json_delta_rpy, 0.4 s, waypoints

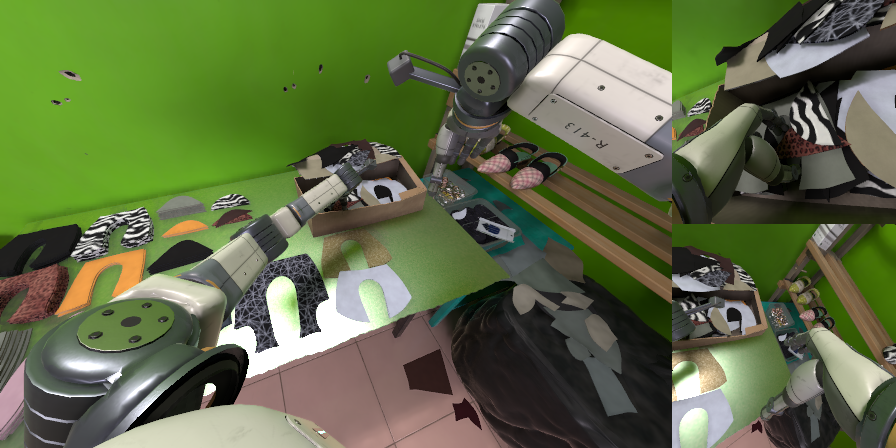R 510 43 327, 0 0 -100, 100 0 0, 96, tips 15 -12 123, 21 106 124, 4 106 125, -13 107 122, -28 104 102. L 601 312 39, 14 -11 -98, -37 -93 5, 56, tips 15 -11 124, 24 -82 126, 7 -82 125, -10 -40 66, -22 -39 60. Camera 109 39 568, 59 33 -74, 49 -87 0

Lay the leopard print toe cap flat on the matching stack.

{"right": {"position": {"x": 0.2, "y": 0.0, "z": 0.0}}, "left": {"position": {"x": -0.8, "y": -2.9, "z": 0.0}, "grip": 0.46, "thumb": {"thumb_x": 0.0, "thumb_y": -5.0, "thumb_z": 0.0}, "index": {"index_x": 0.0, "index_y": 4.9, "index_z": -0.3}, "middle": {"middle_x": 0.0, "middle_y": 5.9, "middle_z": 0.0}, "ring": {"ring_x": 0.0, "ring_y": 0.0, "ring_z": -0.5}, "little": {"little_x": 0.2, "little_y": 0.0, "little_z": 0.1}}}
